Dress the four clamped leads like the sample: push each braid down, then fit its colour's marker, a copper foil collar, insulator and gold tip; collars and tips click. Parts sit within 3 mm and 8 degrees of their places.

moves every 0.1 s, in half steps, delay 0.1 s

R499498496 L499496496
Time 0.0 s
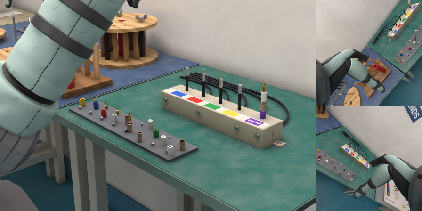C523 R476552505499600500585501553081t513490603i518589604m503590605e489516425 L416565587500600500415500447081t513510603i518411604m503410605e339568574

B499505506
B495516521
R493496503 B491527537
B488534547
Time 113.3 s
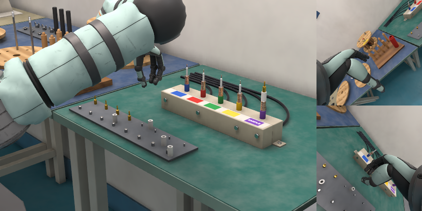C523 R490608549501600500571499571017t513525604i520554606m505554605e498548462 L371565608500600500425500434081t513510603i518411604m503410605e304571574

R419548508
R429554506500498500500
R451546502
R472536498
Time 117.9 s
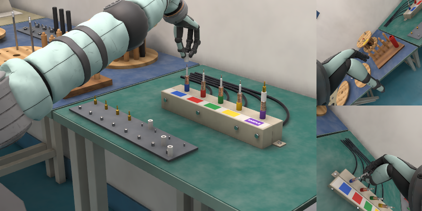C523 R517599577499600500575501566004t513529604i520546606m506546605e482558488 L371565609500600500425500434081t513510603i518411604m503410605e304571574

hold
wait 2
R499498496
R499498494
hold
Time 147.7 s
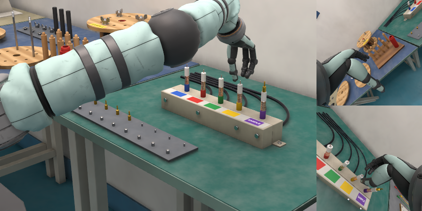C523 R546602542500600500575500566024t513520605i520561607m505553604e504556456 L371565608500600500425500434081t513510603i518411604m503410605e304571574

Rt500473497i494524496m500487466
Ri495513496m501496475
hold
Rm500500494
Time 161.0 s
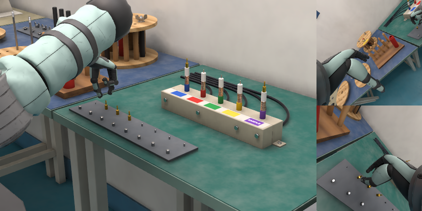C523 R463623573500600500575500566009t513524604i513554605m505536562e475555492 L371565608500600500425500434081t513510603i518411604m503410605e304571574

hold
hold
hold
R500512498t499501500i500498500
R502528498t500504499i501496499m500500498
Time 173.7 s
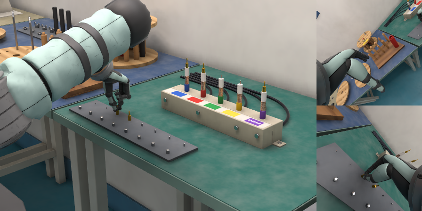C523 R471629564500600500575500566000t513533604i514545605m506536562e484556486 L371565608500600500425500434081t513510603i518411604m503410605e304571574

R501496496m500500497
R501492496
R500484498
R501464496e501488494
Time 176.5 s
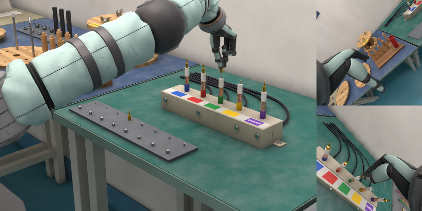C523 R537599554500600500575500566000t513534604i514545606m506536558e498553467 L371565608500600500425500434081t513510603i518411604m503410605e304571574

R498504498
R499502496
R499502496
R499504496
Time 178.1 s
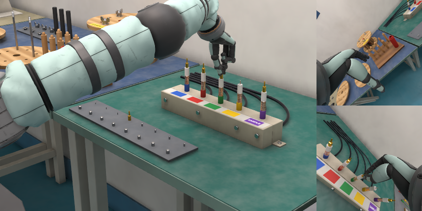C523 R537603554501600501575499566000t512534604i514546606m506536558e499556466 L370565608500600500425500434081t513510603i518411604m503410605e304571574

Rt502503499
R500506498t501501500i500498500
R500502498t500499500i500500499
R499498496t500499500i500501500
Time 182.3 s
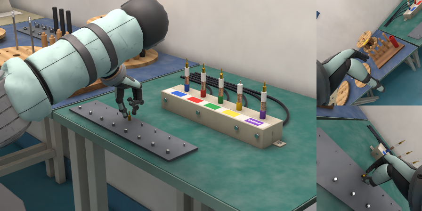C523 R480630555500600500575500566005t513527604i513552605m505537563e492554477 L371565608500600500425500434081t513510603i518411604m503410605e304571574

R498496498t500504500i501495500
Rt500504500i501495500
Rt500504500i501495500
Rt500504500i501495500
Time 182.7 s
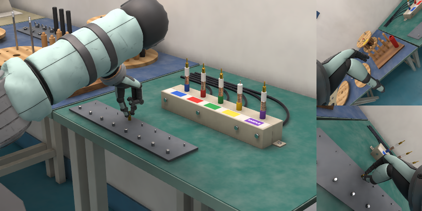C523 R480629555500600500575500566000t513532604i514547606m505537563e492554477 L371565608500600500425500434081t513510603i518411604m503410605e304571574

Rt500502499i500497499
Rt500503498i500496498m500500498
Rt500506498i500495498m500500497
Ri501495499
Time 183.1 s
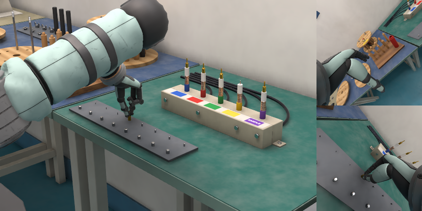C523 R480629555500600500575500566000t513532604i514545606m505537562e492554477 L371565608500600500425500434081t513510603i518411604m503410605e304571574

Rt501506499m500500497
hold
hold
hold
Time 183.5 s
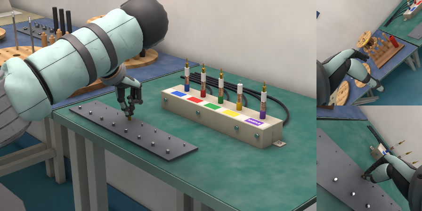C523 R480629555500600500575500566000t512534605i514545606m505537559e492554477 L371565608500600500425500434081t513510603i518411604m503410605e304571574

hold
hold
hold
R500492498
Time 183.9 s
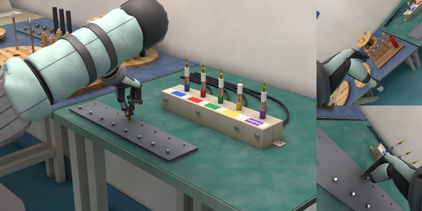C523 R480629555500600500575500566000t513534605i514545606m505537558e492554477 L371565608500600500425500434081t513510603i518411604m503410605e304571574

R500484498
R501464496
R505442495e503478484
R522422490
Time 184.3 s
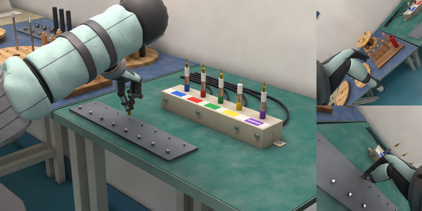C523 R480624555500600500575500566000t513534605i514545606m505537558e491552476 L371565608500600500425500434081t513510603i518411604m503410605e304571574

R542412484
R564418476
R581432471
R591448471
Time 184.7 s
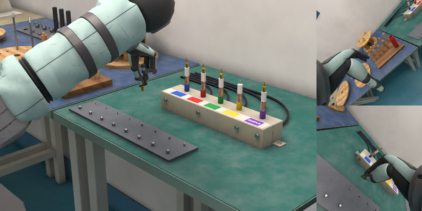C523 R491607551500600500575500566000t513534605i514545606m505537558e494544467 L371565608500600500425500434081t513510603i518411604m503410605e304571574

R597460473
R602470471
R601476473
R603482476
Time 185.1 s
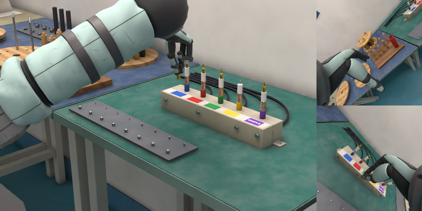C523 R513599545500600500575501566000t513534605i514545606m505537558e499544456 L371565608500600500425500434081t513510603i518411604m503410605e304571574

R606488478
R605494486
R598500491
R578504497
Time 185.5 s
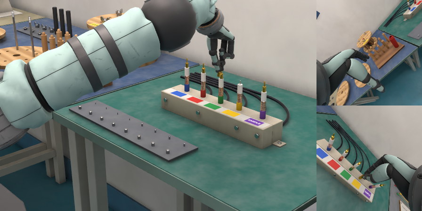C523 R537597542499600500575501566000t513534605i514545606m505537558e502548453 L371565608500600500425500434081t513510603i518411604m503410605e304571574

R553504502
R524500503
R504498499
hold
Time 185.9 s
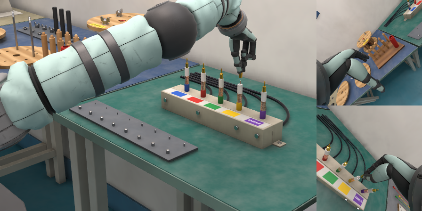C523 R547598543500600500575500566000t513534605i514545606m505537558e502553457 L371565608500600500425500434081t513510603i518411604m503410605e304571574

hold
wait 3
R498498498
hold
hold
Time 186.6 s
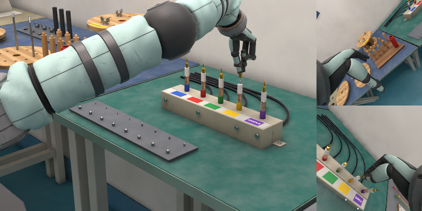C523 R547598543500600500575500566000t513534605i514545606m505537558e502553457 L371565608500600500425500434081t513510603i518411604m503410605e304571574

R498500498
R498502498
R500504498
R500504498502500498500
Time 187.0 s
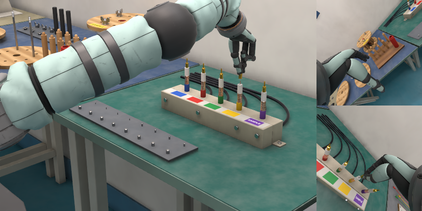C523 R547599543500600500575500566000t513534605i514545606m505537558e502553457 L371565608500600500425500434081t513510603i518411604m503410605e304571574

R498502498t502505499i501494498m500500499
R498502498
R499502496
R499504496
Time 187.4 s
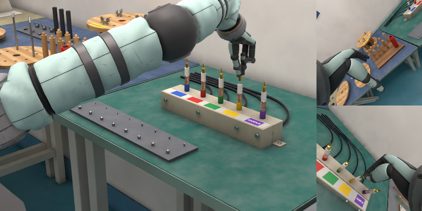C523 R547600543501600501575499566000t513533605i514545606m505537557e503554457 L371565608500600500425500434081t513510603i518411604m503410605e304571574

R499506496
R499506496
R501510496
R501510496
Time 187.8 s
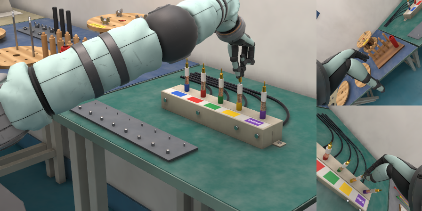C523 R546601543501600501575499566000t514534605i514545606m506537557e503554457 L370565608500600500425500434081t513510603i518411604m503410605e304571574

R501512496
R501516496
R501518496
R501520496
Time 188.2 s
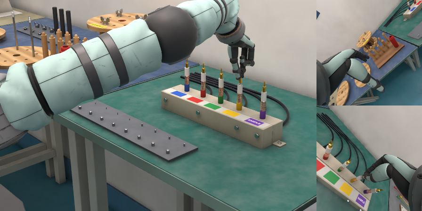C523 R546602543501600501575498566000t513534605i514545606m506537557e503555457 L370565608500600500425500434081t513510603i518411604m503410605e304571574

hold
R500512498
hold
hold
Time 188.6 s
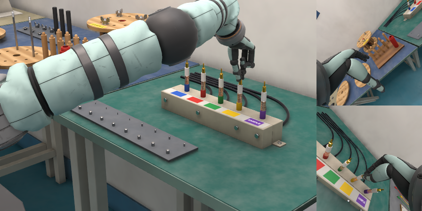C523 R546603543501600501575498566000t513533605i514545606m506537557e503555457 L370565608500600500425500434081t513510603i518411604m503410605e304571574

R500508498t501503499i500496499
R500504498t500501500i500499500
R500500498t500499500i500501500
R500494498t500499500i500502500
R499472496t500498500i500503500
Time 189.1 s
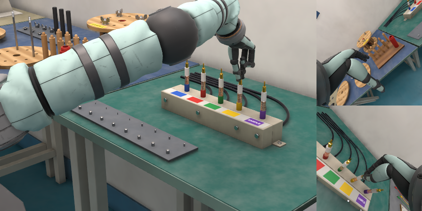C523 R547603543501600501575499566000t513532605i514545606m506537557e503555457 L371565608500600500425500434081t513510603i518411604m503410605e304571574

R495448493t501498500i500504500
R485436485500502500500t500494499i499510499m500500501
R471442474500506498500t500490499i498515499m500500503
R447460459503508496500t500485499i499517499m500500504
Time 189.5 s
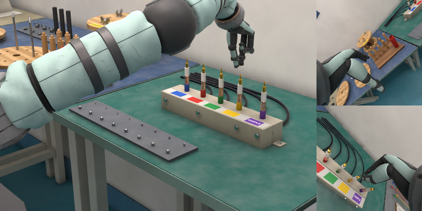C523 R544592541501600501576499565001t513528605i514548606m505537558e502550455 L371565608500600500425500434081t513510603i518411604m503410605e304571574

R428476443505510497500t500483500i499518500m500499503
R421484435503512496500t500481500i500518500m500500502
R423488438502512498500t500486500i500514500
R438492451502510498500m500501501
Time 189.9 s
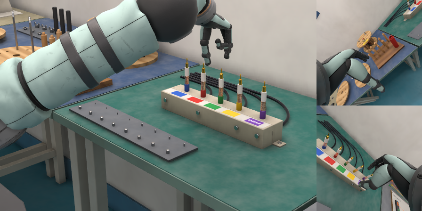C523 R529587529505600504581494558031t513509605i513570606m506536561e501541441 L371564608500600500425500434081t513510603i518411604m503410605e304571574

R458492467500508500500
R479496484
Rt500499500
hold
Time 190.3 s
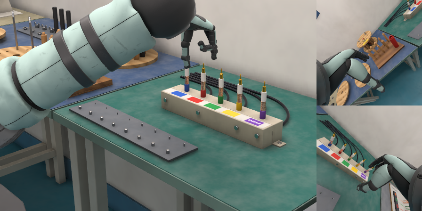C523 R521586524506600504584493554040t513503605i513575605m506537562e500538434 L371565608500600500425500434081t513510603i518411604m503410605e304571574

R499498496500500500500
hold
hold
hold
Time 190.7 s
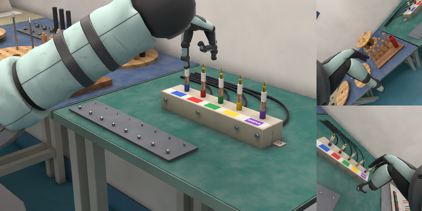C523 R521586524506600504584493554041t513503605i513575605m506537562e500538434 L371565608500600500425500434081t513510603i518411604m503410605e304571574

Rt500499500i500502500m500500504
Rt500495500i502507500m499504519
Rt500490499i504511499m498524537
Rt500488499i504511499m498543538
Ri503508499m497545525
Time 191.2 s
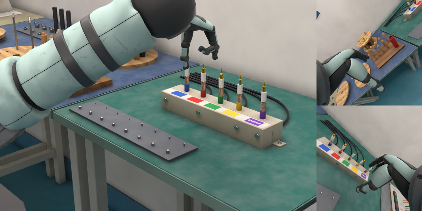C523 R521587524506600504584493554050t513499605i515582605m505540581e500538434 L371565608500600500425500434081t513510603i518411604m503410605e304571574

Rm501534508
Rm501518501
hold
hold
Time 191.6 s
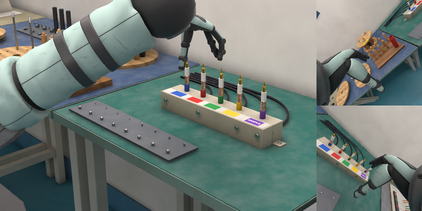C523 R521587524506600504584493554081t513490603i517588604m503586606e500538434 L371565608500600500425500434081t513510603i518411604m503410605e304571574

hold
hold
hold
hold
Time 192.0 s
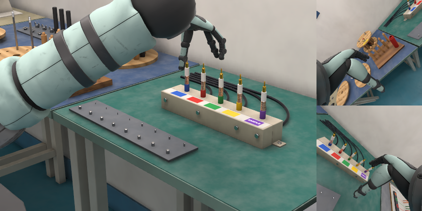C523 R521587524506600504584493554081t513490603i517588605m504589606e500538434 L371565608500600500425500434081t513510603i518411604m503410605e304571574

hold
hold
hold
hold
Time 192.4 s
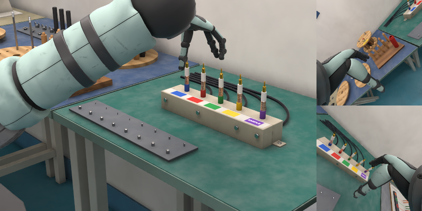C523 R521587524506600504584493554081t513490603i517588605m504590606e500538434 L371565608500600500425500434081t513510603i518411604m503410605e304571574

done
